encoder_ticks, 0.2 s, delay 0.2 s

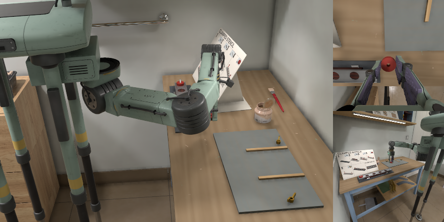R joints 52 96 -80 123 100 -96 -102, 618 71 108, 1 -1 -100, -9 -100 0, 36. Torso joints 613. Base. Camera 307 -1112 809, 10 87 -49, 99 -14 -4
2634,3135,1141,3448,3184,959,884,36,613,0,0,2048

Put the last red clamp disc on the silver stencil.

2539,3153,1151,3531,3216,981,1064,26,612,0,0,2048
